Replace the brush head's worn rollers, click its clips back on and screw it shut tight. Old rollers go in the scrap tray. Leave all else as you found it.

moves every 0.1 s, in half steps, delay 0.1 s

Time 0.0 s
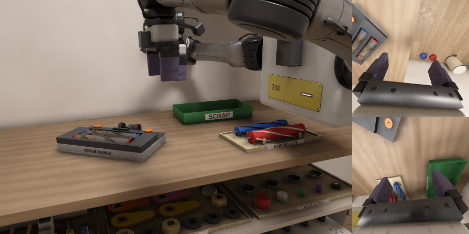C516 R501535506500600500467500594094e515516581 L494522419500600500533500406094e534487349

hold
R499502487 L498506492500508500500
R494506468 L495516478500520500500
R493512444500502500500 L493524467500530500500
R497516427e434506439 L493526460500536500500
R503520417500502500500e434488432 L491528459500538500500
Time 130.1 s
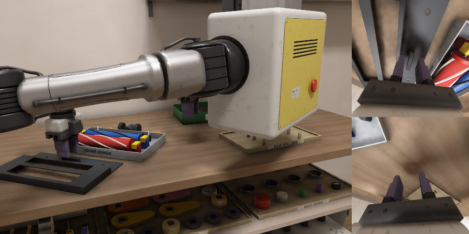C516 R513564489501600500535500594039e537520567 L424582447500600501534500594028e429523367

L502524501
L500512500
hold
hold
L500500500500500500472
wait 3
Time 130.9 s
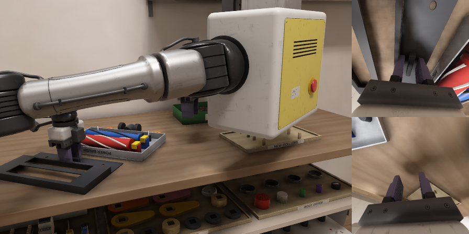C516 R512564489500600500535500594039e537520567 L424585447500600501534499594028e429524367

hold
hold
hold
hold
hold
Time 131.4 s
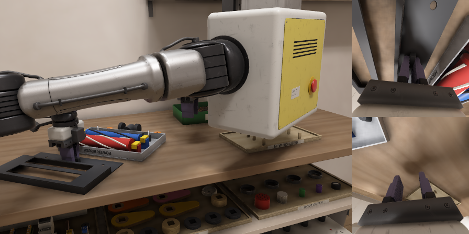C516 R512564489500600500535500594039e537520567 L424585447500600500534499594009e429524367

hold
L500484500
L499464502
L497436501
L501416503
L512412515
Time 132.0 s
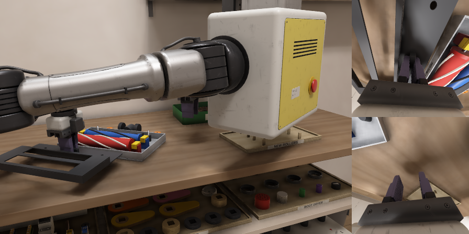C516 R513564489500600500535500594039e537520567 L424575448500600501534499594009e429522366

L523424534
L541456559
L554486579e473492580
L560500588
L560502588
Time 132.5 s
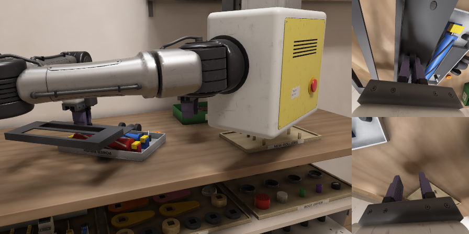C516 R512564489500600500535500594039e537520567 L435562464500600500534500594009e423518383

L558504587
L559502585
L558502584e496500599
L554506579e502498594
L535518553
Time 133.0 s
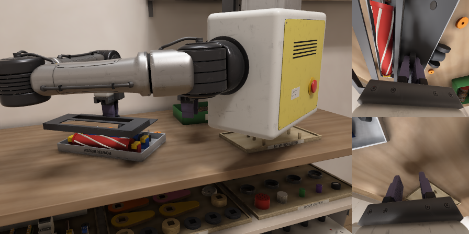C516 R513564489501600500535500594039e537520567 L450564487500600500534500594009e421519410

L517528525
L506524506
hold
hold
hold
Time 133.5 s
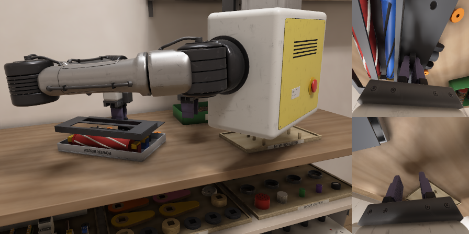C516 R512564489500600500535500594039e537520567 L453568490500600501534499594009e422521414

hold
L499512497
L499524497
L500528500
L500524500
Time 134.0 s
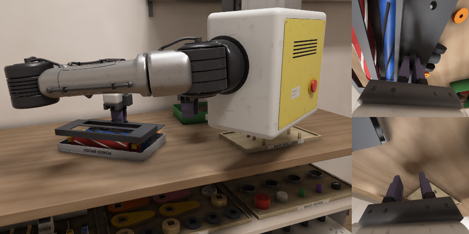C516 R512564489500600500535500594039e537520567 L453572490500600501534499594009e422523414

L500518500
L499514497
L499512497
L498512499
L500512500
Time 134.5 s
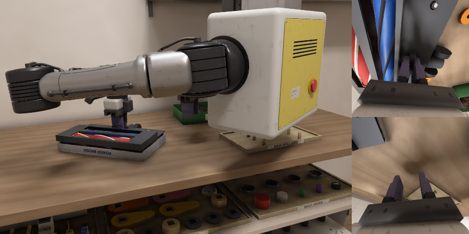C516 R512564489500600500535500594039e537520567 L453576490500600501535499594009e422526414

L500510500
L500506500
hold
hold
L500502500500500500515
hold
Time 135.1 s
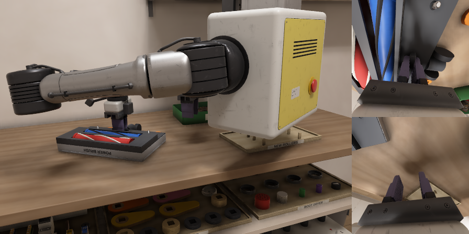C516 R512564489500600500535500594039e537520567 L453577490500600500534500594009e422526414

hold
hold
hold
hold
L500486500
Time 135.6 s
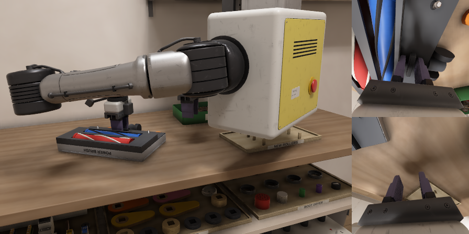C516 R512564489500600500535500594039e537520567 L453578490500600500534500594024e422526414

L500466500
L494458510500494500515
L484468528500480500500
L478484543500470500500
L474498548500466500500
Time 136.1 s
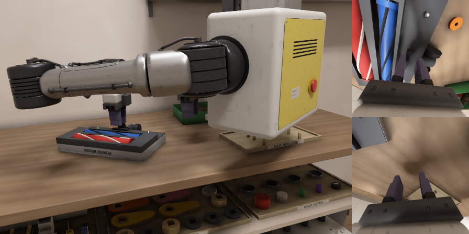C516 R512564489500600500535500594039e537520567 L450570494500600500525500597024e422523416

L472506548500464500500
L472508548500464500500
L472508548502464501500
L473508549502464501500e510498540
L473508549500464500500
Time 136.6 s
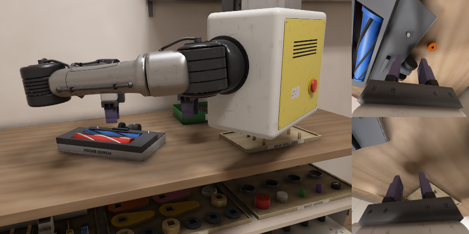C516 R512564489500600500535500594039e537520567 L442572508500600500489500599039e424524428

L470508550500464500500
L474508545500466500500
L480506539502472501500
L486504526502460501500
L492502512500430500500
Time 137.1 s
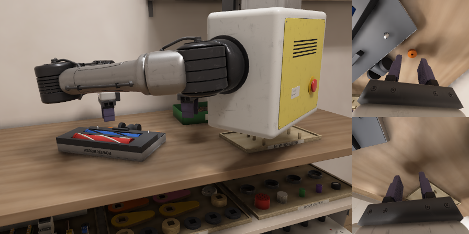C516 R512564489500600500535500594039e537520567 L436574519500600500462499592039e427525436

L499500502500408500500e501498503
L501500498500400500500
L498500499500398500500
L498500499500398500500
R491502504500494500500 L500500500500400500500
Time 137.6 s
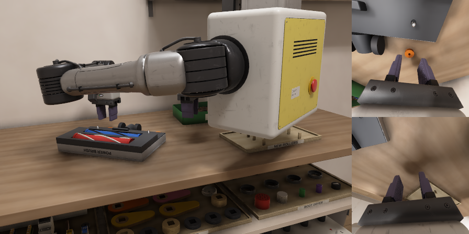C516 R512564489500600500535500594039e537520567 L436574519499600500405499531039e428526438

R474508512500484500500 L503500499500400500500e502506501
R455514521500474500500 L500500500500400500500
R443518526500466500500 L500500500500400500500e500500500
R438522527500462500500 L500502500500398500500
R436520526500462500500 L500500500500398500500
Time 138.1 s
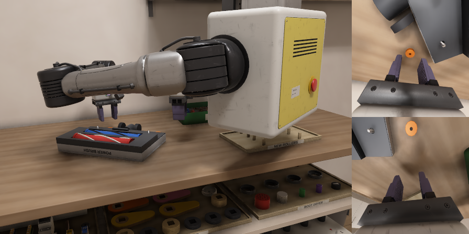C516 R501568495501600500511500599039e537522567 L436574519499600499424499435039e428528438

R437520528500462500500 L500500500501400498500
R437520528502460501500 L500500500501400498500
R442518527501464503500 L500500500500400500500e500502500
R453516522499470502500 L500500500500400500500
R467510515500456500500 L500498500500398500500
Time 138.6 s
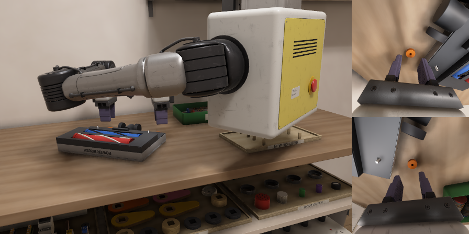C516 R485573502501600500478500597039e535524566 L436574519500600500507500400039e429530438

R485504505500426500500e493490496 L500500500500398500500
R497500501500402500500e499484502 L500500500500422500500
R502500501502394501500 L500502500500462500500
R502500501500394500500
R500498500499394502500
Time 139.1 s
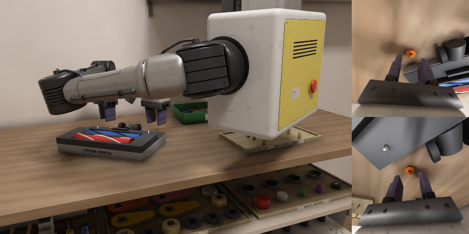C516 R483574502501600501412500548039e534521565 L436574519500600499558500419039e429532438

R498500499499392502500
R500500500500392500500e498488499
R500500500500394500500
R500500500500394500500 L500500500
R500502500500392500500
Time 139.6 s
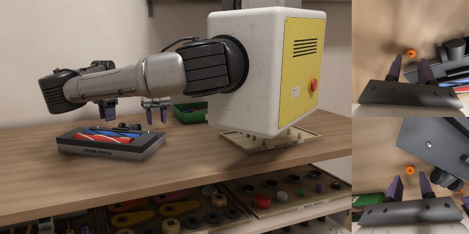C516 R483574502500600500412500453039e534520565 L436574519500600500558500418039e429531438

R500500500500394500500
R500500500500394500500e498490499
R500500500500392500500
R500498500500416500500
R500498500500460500500
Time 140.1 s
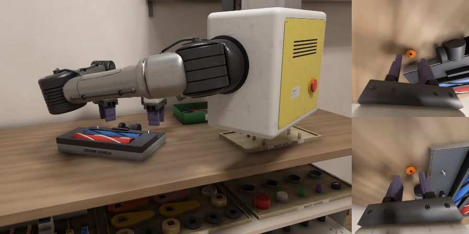C516 R483574502500600500485500401039e534518565 L436574519500600500558500418039e429531438

hold
hold
R500518500500500500500 L500516500
R501534498 L502534501
R502546497 L503546499
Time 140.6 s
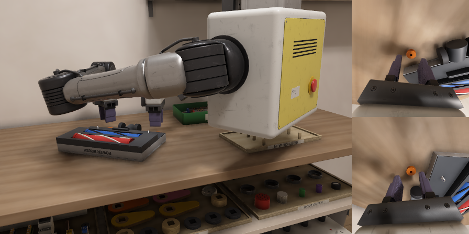C516 R483577502500600500490500401039e534520565 L436577519500600500558500418039e429533438

R502548497 L503548499
R500538500 L500538500
R500524500 L500524500
L500510500
hold
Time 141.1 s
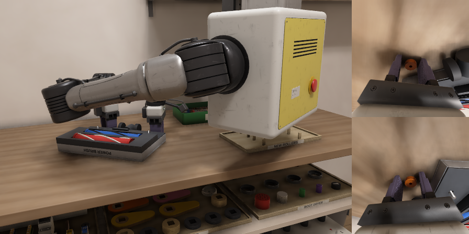C516 R483585502500600500490500401039e534525564 L436585519500600499558499418039e430537438

R500500500
R500500500500500500461 L500500500501500498461
hold
hold
hold
hold
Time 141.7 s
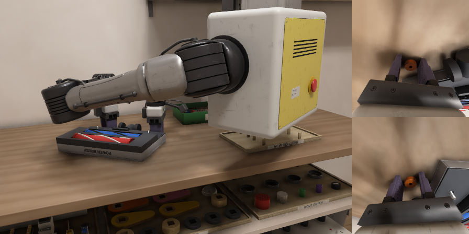C516 R483585502500600500490500401029e534525564 L436585519501600500558499418032e430538438

hold
hold
hold
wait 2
R500488500 L500486500e497488501
R500472500 L500470500e495476504
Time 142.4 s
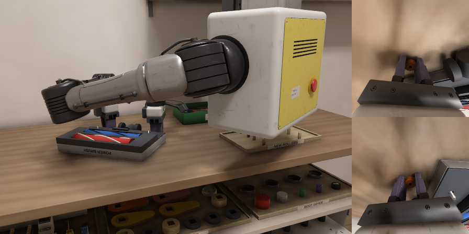C516 R483585502500600500490500401023e534525564 L436585519501600500558499418023e430537438

R498452499 L499444502
R497438498500498500500e497460501 L498430499500498500500
R496442488500492500500e490460494 L494438484500488500500
R491456473500484500500 L490462467498478499500
R486476458500476500500 L486482455498470499500
